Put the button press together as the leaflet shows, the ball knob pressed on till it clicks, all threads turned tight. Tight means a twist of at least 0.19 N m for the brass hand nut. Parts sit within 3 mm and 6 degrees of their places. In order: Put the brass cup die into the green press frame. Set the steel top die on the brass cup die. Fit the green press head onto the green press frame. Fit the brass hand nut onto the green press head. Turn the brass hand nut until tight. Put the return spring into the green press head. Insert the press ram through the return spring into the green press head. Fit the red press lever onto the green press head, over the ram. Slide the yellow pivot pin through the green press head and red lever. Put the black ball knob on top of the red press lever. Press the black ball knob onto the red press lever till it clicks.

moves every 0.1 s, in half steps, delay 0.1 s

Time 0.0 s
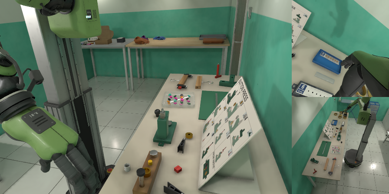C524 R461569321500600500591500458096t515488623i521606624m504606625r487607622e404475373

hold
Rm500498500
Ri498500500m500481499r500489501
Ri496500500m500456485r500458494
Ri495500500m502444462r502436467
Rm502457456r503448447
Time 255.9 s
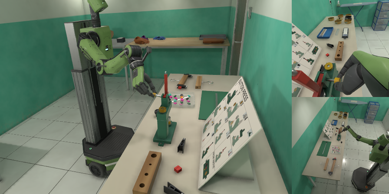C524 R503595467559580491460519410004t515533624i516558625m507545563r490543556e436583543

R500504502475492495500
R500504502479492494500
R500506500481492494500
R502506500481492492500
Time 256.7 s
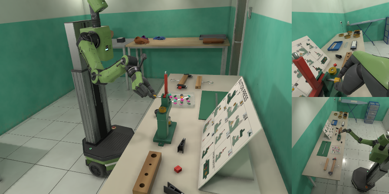C524 R503596466567571477470498405004t515533624i516558625m507545563r490543556e426596545

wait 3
R502500500
hold
Rt500513496
hold
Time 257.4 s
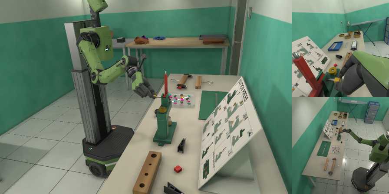C524 R504596466567571477470498405004t515533624i516558625m507545563r490543556e427595545

hold
R502498500
R506498499502500498500
R510500499504500498500
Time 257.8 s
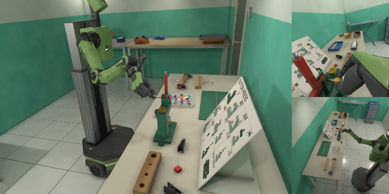C524 R504596466567571478470498405003t514533624i516558625m507545563r490543556e427595545

R512500499504500498500
R514498499506500497500
R514498499506502497500
R514498497506502497500
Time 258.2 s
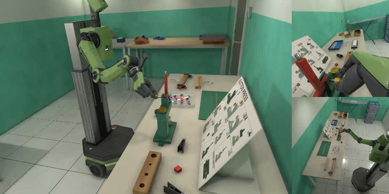C524 R506596466568570479470502405003t514533624i516558625m507545563r490543556e430593545

R514498497
R512500499504500500500t503513496
R510500499504502500500
R508500499504502500500
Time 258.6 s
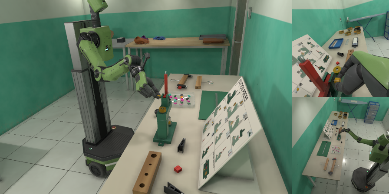C524 R509596465569570481469505405003t515533624i516558625m507545563r490543556e433590545

R506498499
R504498500502500500500
hold
hold
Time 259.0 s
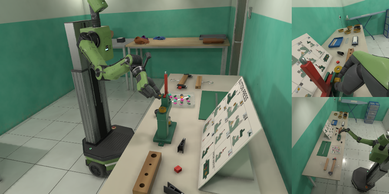C524 R510596465569570482468507405003t515533624i516558625m507545563r490543556e434589545

hold
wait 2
R500498502
hold
hold
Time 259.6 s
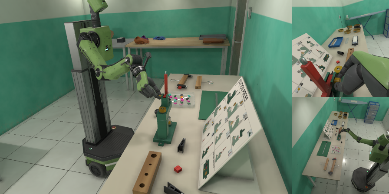C524 R510596465569570482469507405003t515533624i516558625m507545563r490543556e434589545

Rt501506498i501494498
Rt500499500i500499500
Rt500498500i500501500
Rt500497500i500503500
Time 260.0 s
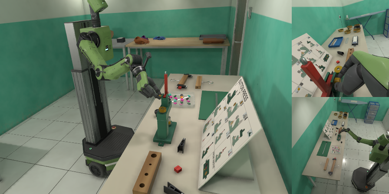C524 R510596465569570482468507405005t515532624i516559626m507545563r490543556e434589545

R502500502t500497500i499504500
Rt500494500i499509499m500500502r500499503
Rt500496500m500500504r500498506
Ri500505500m500499504r500497507
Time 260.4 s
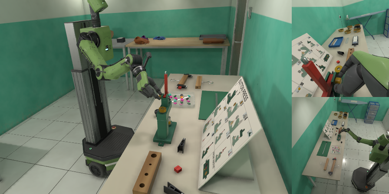C524 R510596465569570483469507405014t515526624i515567625m507545565r490542558e434589545

Rm500499507r500498506
Rm500500504r500500505
Rm500501504r500500503
Rm500500502
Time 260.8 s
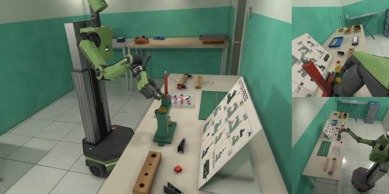C524 R510596465569570483469507405015t515526624i515569626m507544570r490540565e434589545

Rm500500502r500500501
Rm499500502
hold
R494496503498500500500t501491501i500508500m500500502
R486492505496500500500t501488501i500510500
R477488506492500501500t500490500
